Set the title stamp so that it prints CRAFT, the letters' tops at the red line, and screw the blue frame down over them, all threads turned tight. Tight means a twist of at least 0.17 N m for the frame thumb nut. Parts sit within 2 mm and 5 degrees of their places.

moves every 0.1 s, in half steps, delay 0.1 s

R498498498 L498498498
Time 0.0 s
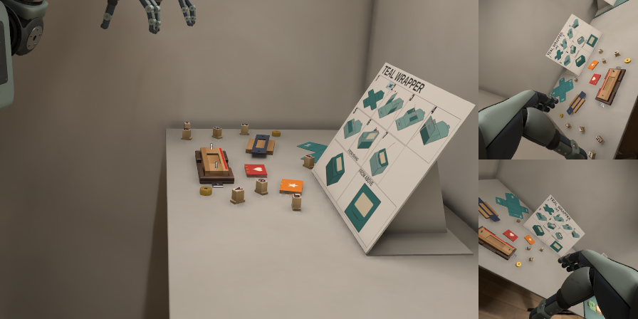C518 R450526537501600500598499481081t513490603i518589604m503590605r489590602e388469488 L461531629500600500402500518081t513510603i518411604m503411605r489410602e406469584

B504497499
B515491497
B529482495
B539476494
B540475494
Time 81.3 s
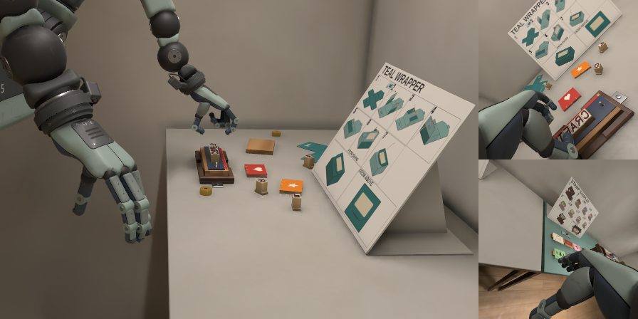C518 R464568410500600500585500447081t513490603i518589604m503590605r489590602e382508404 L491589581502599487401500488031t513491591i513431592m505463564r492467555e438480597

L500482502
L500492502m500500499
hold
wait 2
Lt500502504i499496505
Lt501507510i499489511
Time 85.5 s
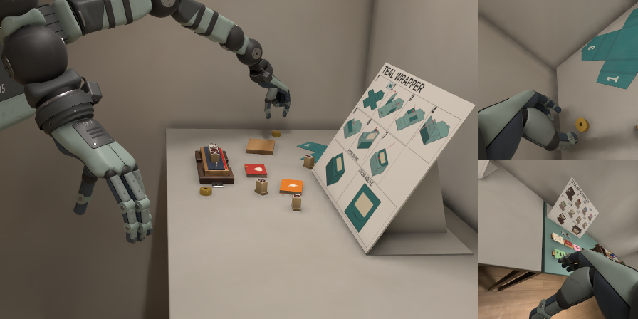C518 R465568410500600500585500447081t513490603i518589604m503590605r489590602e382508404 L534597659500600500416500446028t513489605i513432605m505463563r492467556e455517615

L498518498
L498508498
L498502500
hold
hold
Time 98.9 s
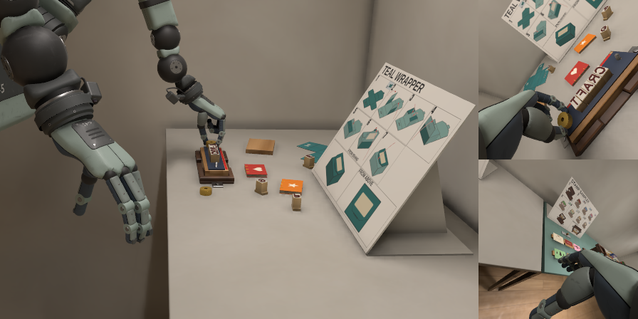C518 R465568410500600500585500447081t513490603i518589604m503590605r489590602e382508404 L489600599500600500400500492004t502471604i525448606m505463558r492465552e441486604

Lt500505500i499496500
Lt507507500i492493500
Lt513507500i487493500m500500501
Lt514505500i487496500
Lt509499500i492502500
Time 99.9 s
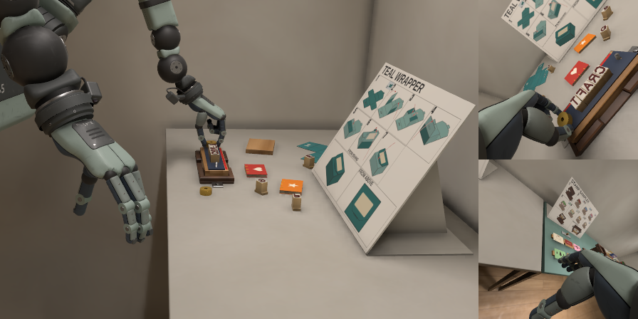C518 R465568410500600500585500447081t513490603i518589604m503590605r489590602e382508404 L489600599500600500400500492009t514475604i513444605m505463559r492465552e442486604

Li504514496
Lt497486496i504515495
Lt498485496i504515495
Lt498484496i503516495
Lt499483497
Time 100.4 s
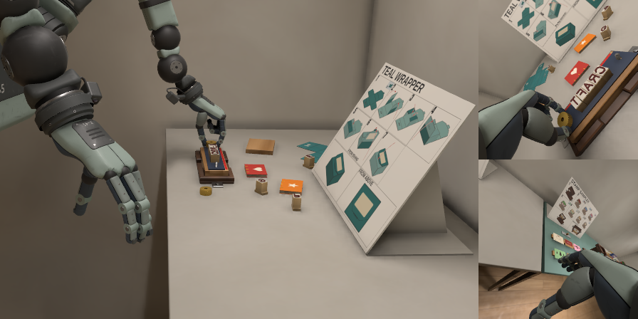C518 R465568410500600500585500447081t513490603i518589604m503590605r489590602e382508404 L489600599500600500400500492008t509475604i519445605m505463559r492465552e441486604

Li499516496
Lt496497500i502503500
Lt496500500i503501500
Lt496503500i504499500
Lt498504500i501497500
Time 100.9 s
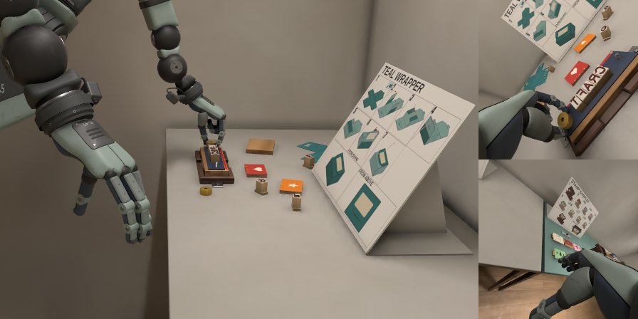C518 R465568410500600500585500447081t513490603i518589604m503590605r489590602e382508404 L489600599500600500400500492004t501472604i526448606m505463559r492465552e441486604

Lt504507500i495494500
Lt511507500i489493500
Lt515506500i486495500
Lt512501499i490500499
Lt506494498i495507498
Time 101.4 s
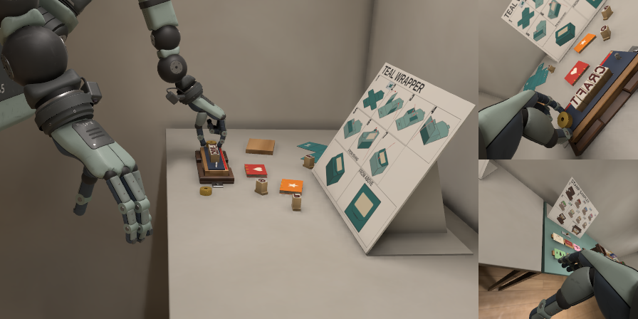C518 R465568410500600500585500447081t513490603i518589604m503590605r489590602e382508404 L489600599500600500400500492016t512480604i516440606m505463559r492465552e442486604

Lt502487497i500513497
Lt501485497i502515497
Lt497487497i502514497
Li503514496
Lt497487497
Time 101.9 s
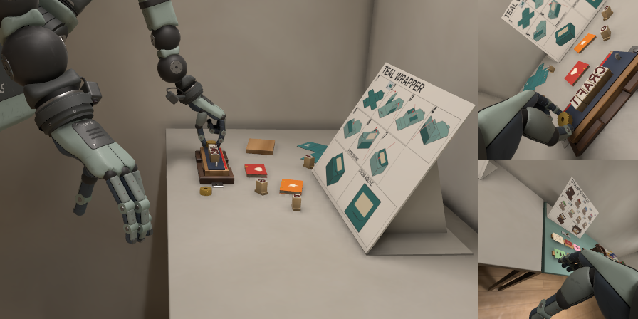C518 R465568410500600500585500447081t513490603i518589604m503590605r489590602e382508404 L489600599500600500400500492010t514476604i513444605m505463559r492465552e441486604

Lt497486496i504514495
Lt497485496i503515495
Lt497484496i503515495
Lt499483497
Li500516496
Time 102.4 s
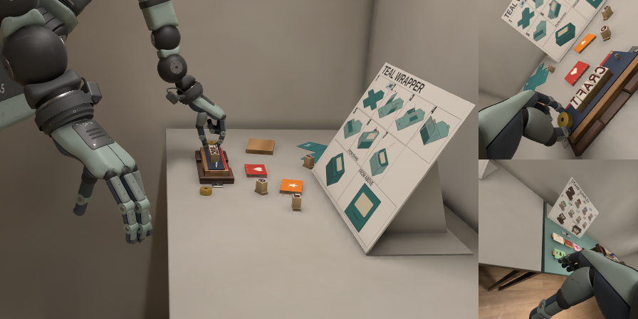C518 R465568410500600500585500447081t513490603i518589604m503590605r489590602e382508404 L489600599500600500400500492007t507474604i521446605m505463559r492465552e441486604

Lt502484497
Lt496499500i504503500
Lt495502500i505500500
Lt496503500i503498500
Lt502505500i498495500
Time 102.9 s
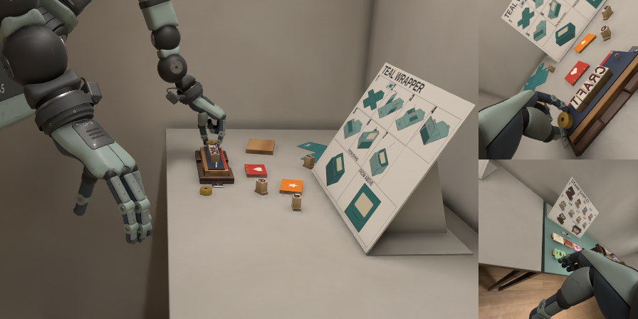C518 R465568410500600500585500447081t513490603i518589604m503590605r489590602e382508404 L489600599500600500400500492004t500472604i528448606m505463559r492465552e441486604

Lt509507500i491493500
Lt514507500i486494500
Lt513504499i488497499
Lt508498499i493503499
Lt503490498i498511498
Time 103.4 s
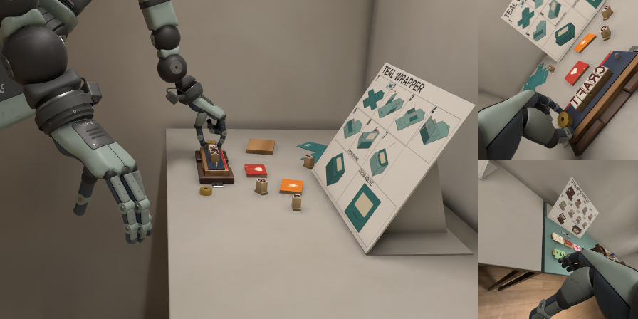C518 R465568410500600500585500447081t513490603i518589604m503590605r489590602e382508404 L489600599500600500400500492015t514479604i514441605m505463559r492465552e442486604

Lt501485497i501515497
Lt497487497i502514497
Lt497487497
Li503514496
Lt497486496i504514495
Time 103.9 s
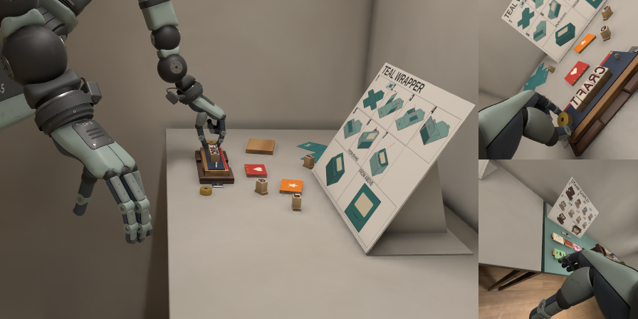C518 R465568410500600500585500447081t513490603i518589604m503590605r489590602e382508404 L489600599500600500400500492009t514475604i513444605m505463559r492465552e441486604

Lt497485496i504515495
Lt497485496i503515495
Lt498484497i502515496
Lt500483497i501516496
Lt501484497
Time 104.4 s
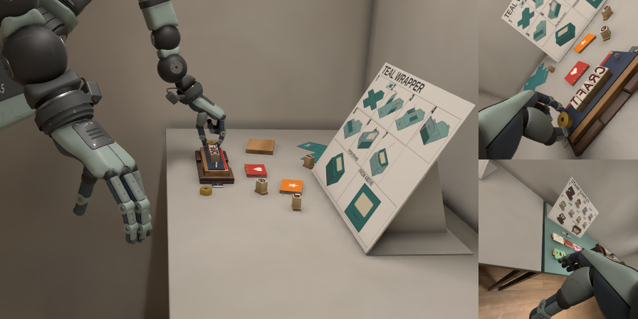C518 R465568410500600500585500447081t513490603i518589604m503590605r489590602e382508404 L489600599500600500400500492007t506474604i521446606m505463559r492465552e441486604

Lt496497499i503503499
Lt495501499i503500499
Lt496503500i504499499
Lt499505500i500497500
Lt506507500i494494500
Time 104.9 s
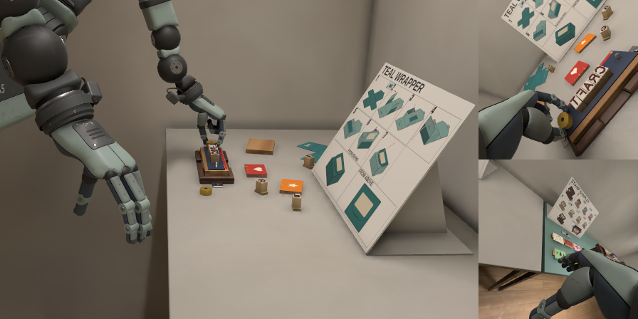C518 R465568410500600500585500447081t513490603i518589604m503590605r489590602e382508404 L489600599500600500400500492005t500473604i528447605m505463559r492465552e442486604

Lt513507500i488493500
Lt515505500i486495500
Lt510500500i490501500
Lt504492499i496508499
Lt501486497i501515497
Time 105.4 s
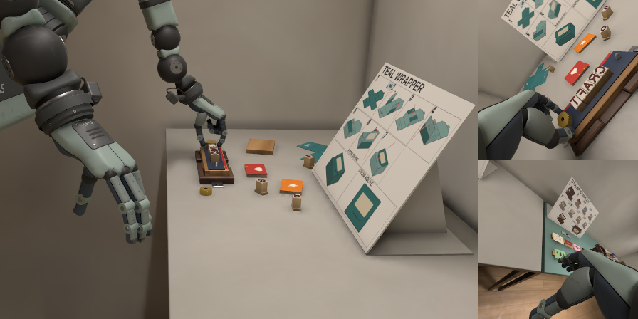C518 R465568410500600500585500447081t513490603i518589604m503590605r489590602e382508404 L489600599500600500400500492015t515479604i513441605m505463559r492465552e442486604

Lt500485496i502515496
Lt498487497
Lt497487496i503514496
Li504514496
Lt497486496i504514496
Lt497485497i504515496
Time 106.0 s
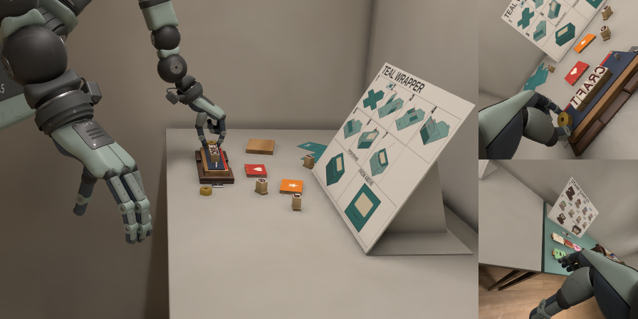C518 R465568410500600500585500447081t513490603i518589604m503590605r489590602e382508404 L489600599500600500400500492009t512475604i515444605m505463559r492465552e442486604

Lt498484497
Lt499484497i502516496
Lt501483496i500516495
hold
Lt495499500i503502500
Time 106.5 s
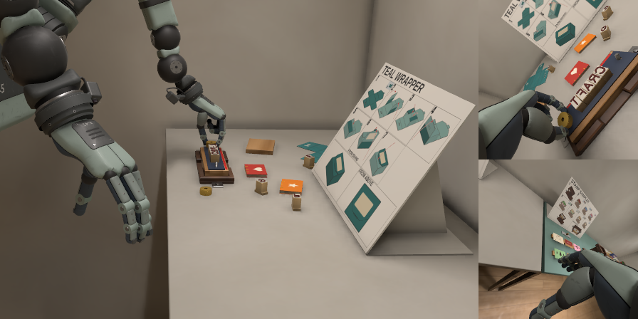C518 R465568410500600500585500447081t513490603i518589604m503590605r489590602e382508404 L489600599500600500400500492004t504472604i524447606m505463559r492465552e441486604

Lt495502500i504499500
Lt497504500i503498500
Lt503506500i497495499
Lt510507500i490493500
Lt515506500i486494500
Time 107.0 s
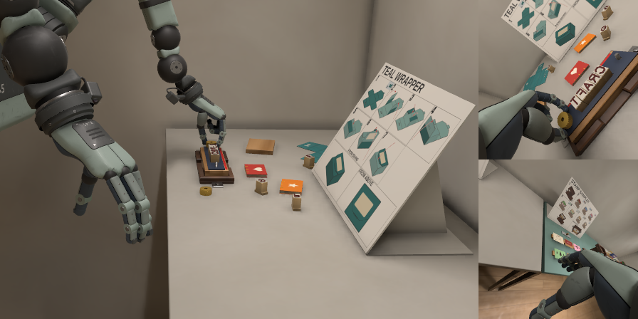C518 R465568410500600500585500447081t513490603i518589604m503590605r489590602e382508404 L489600599500600500400500492009t502475604i526445605m505463559r492465552e442486604

Lt512503500i488498500
Lt507496499i494505499
Lt502489498i499512498
Lt501485496i502516496
Lt497487497
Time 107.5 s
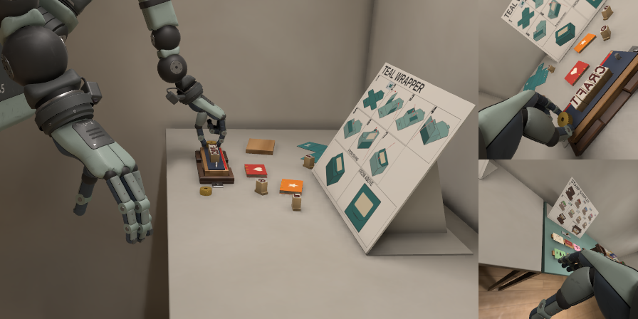C518 R465568410500600500585500447081t513490603i518589604m503590605r489590602e382508404 L489600599500600500400500492011t515476604i513444605m505463559r492465552e442486604

hold
Lt497487496i503514496
Lt497486496i504514496
Lt497485496i504515496
Lt497484496i503515495
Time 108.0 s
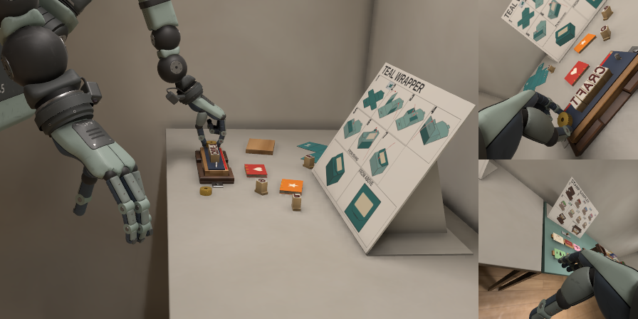C518 R465568410500600500585500447081t513490603i518589604m503590605r489590602e382508404 L489600599500600500400500492009t511475604i516444605m505463559r492465552e442486604

Li502516496
Lt500483497
Li499516495
Lt496498500i503503499
Lt495501500i504500500
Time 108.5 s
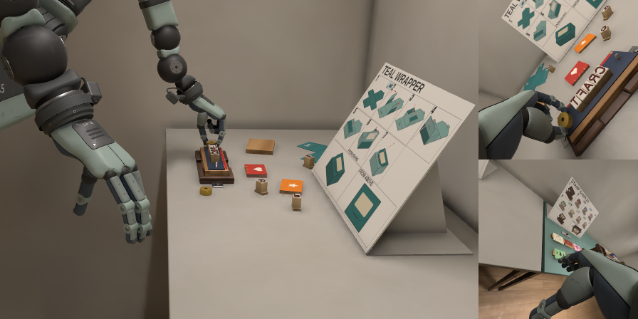C518 R465568410500600500585500447081t513490603i518589604m503590605r489590602e382508404 L489600599500600500400500492003t503471604i525448606m505463559r492465552e441486604

Lt496503500i503498500
Lt500505500i499496500
Lt507507500i492493500
Lt513507500i487493500
Lt514505500i486496500
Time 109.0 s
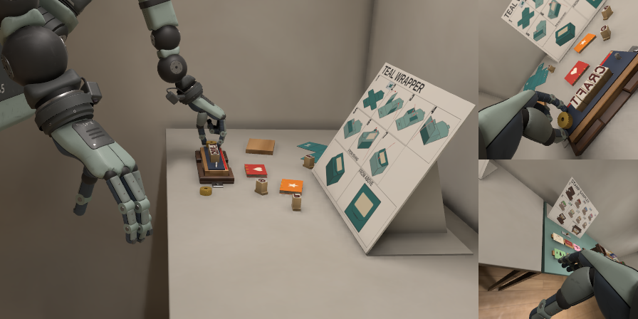C518 R465568410500600500585500447081t513490603i518589604m503590605r489590602e382508404 L489600599500600500400500492012t504477604i523443606m505463559r492465552e442486604

Lt510499499i492502499
Lt505491498i498510498
Lt501485497i501515497
Lt497486497i502515497
hold
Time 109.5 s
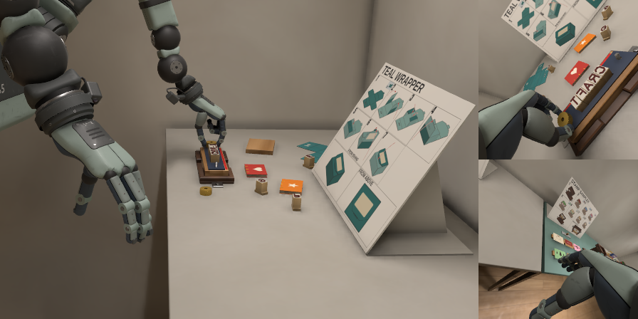C518 R465568410500600500585500447081t513490603i518589604m503590605r489590602e382508404 L489600599500600500400500492010t515476604i513444605m505463559r492465552e442486604

Li503514496
Lt498486496i504514495
Lt497485496i504515495
Lt497484496i504515495
Lt497484496
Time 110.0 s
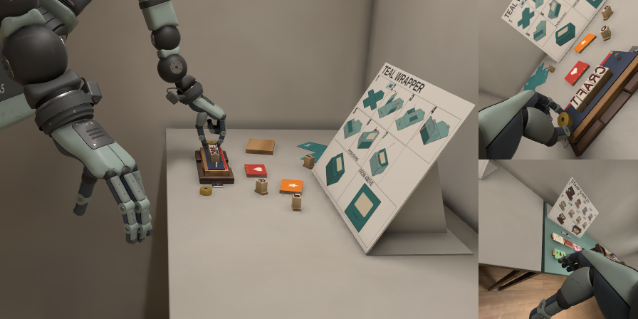C518 R465568410500600500585500447081t513490603i518589604m503590605r489590602e382508404 L489600599500600500400500492009t511475604i517445605m505463559r492465552e441486604

Lt499483497i501516496
hold
Lt496497500i503504500
Lt496500499i504501499
Lt495502500i504499499
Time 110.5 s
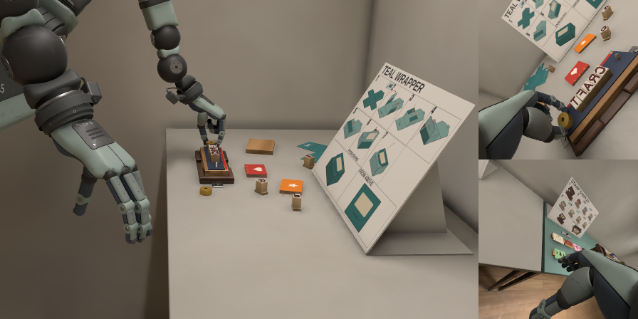C518 R465568410500600500585500447081t513490603i518589604m503590605r489590602e382508404 L489600599500600500400500492004t502471604i525447606m505463559r492465552e441486604

Lt498504500i501497499
Lt504506500i495494500
Lt512507500i489493500
Lt515506500i486495500
Lt512502500i490500500
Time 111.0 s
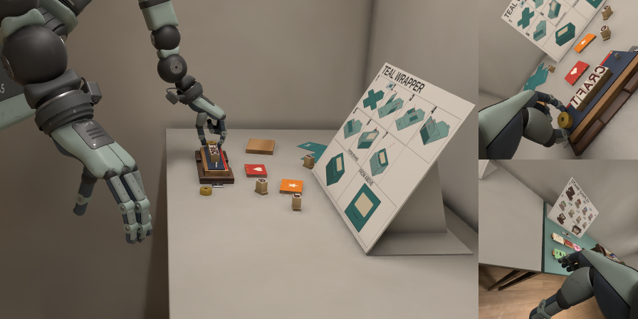C518 R465568410500600500585500447081t513490603i518589604m503590605r489590602e382508404 L489600599500600500400500492013t507478604i520441605m505463559r492465552e442486604

Lt506494499i495507499
Lt502487497i500513497
Lt500484496i501515496
Lt497487497i502514497
Li503514497
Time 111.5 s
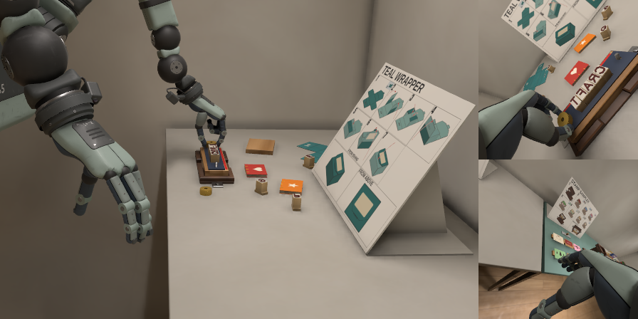C518 R465568410500600500585500447081t513490603i518589604m503590605r489590602e382508404 L489600599500600500400500492010t515476604i512444605m505463559r492465552e442486604

Lt497487496i504514496
Lt497486496
Lt497485496i504515495
Lt497484496
Lt498483497i502515496
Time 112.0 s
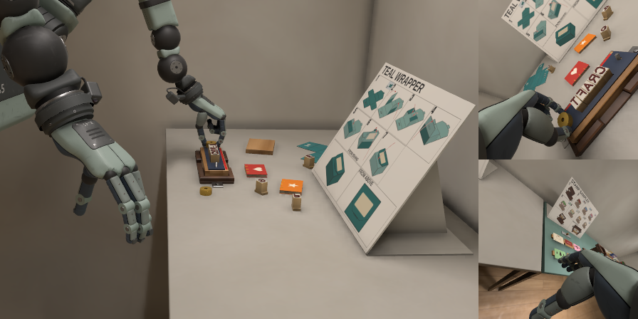C518 R465568410500600500585500447081t513490603i518589604m503590605r489590602e382508404 L489600599500600500400500492009t509475604i519445605m505463559r492465552e441486604

Lt500483497i499516496
Li498516496
Lt496499499i503502499
Lt495502500i505499499
Lt496503500i503498499
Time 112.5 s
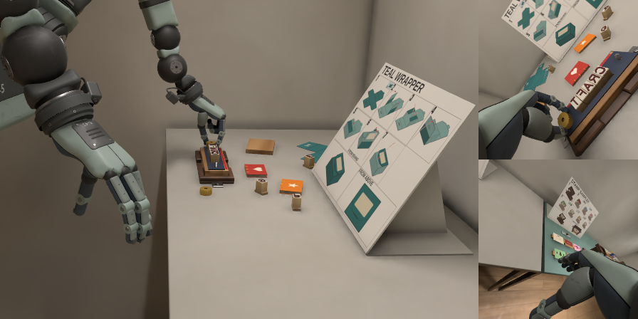C518 R465568410500600500585500447081t513490603i518589604m503590605r489590602e382508404 L489600599500600500400500492003t502471604i526448606m505463559r492465552e441486604

Lt502506500i498495500
Lt509507500i491493500
Lt514507500i486494500
Lt513503500i488498500
Lt508497499i493504499
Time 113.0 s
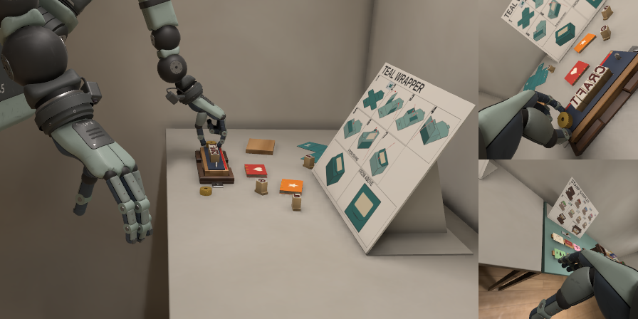C518 R465568410500600500585500447081t513490603i518589604m503590605r489590602e382508404 L489600599500600500400500492015t510479604i517440605m505463559r492465552e442486604

Lt504489498i499511498
Lt501485497i501515497
Lt498487497i502514497
hold
Lt497487496i503514496
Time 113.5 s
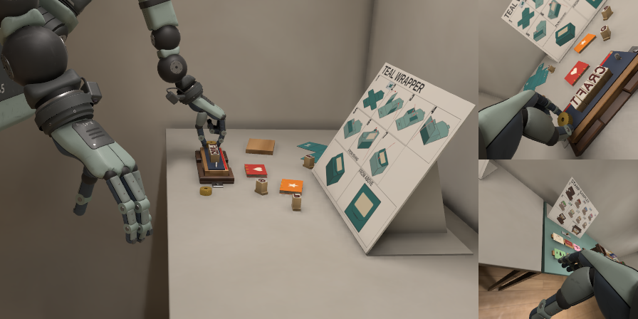C518 R465568410500600500585500447081t513490603i518589604m503590605r489590602e382508404 L489600599500600500400500492010t514476604i513444605m505463559r492465552e441486604

Lt497486496i504514496
Lt497485496
Lt497484496i504515495
hold
Lt499484497i501516496
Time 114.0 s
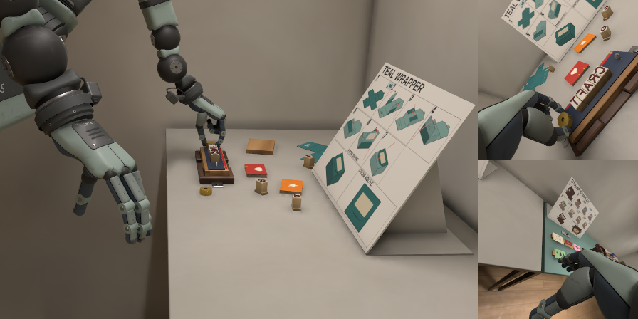C518 R465568410500600500585500447081t513490603i518589604m503590605r489590602e382508404 L489600599500600500400500492008t508474604i520445605m505463559r492465552e441486604

Lt501484497i499516496
Lt496497500i504504500
Lt495500500i504500499
Lt496502500i504499499
Lt499504500i500496500
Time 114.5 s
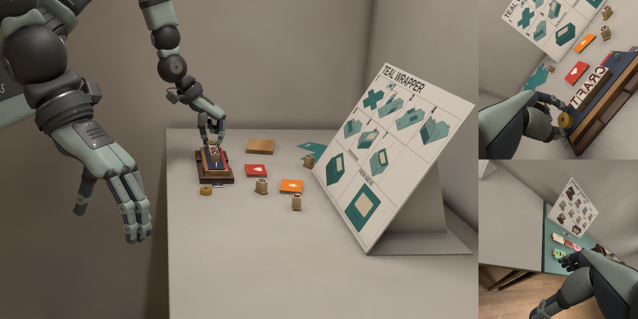C518 R465568410500600500585500447081t513490603i518589604m503590605r489590602e382508404 L489600599500600500400500492004t501472604i527448605m505463559r492465552e441486604

Lt506507500i494494500
L498500500t513507500i488493500
Lt515505500i486495500
Lt510500499i490500499
Lt505493498i496508498
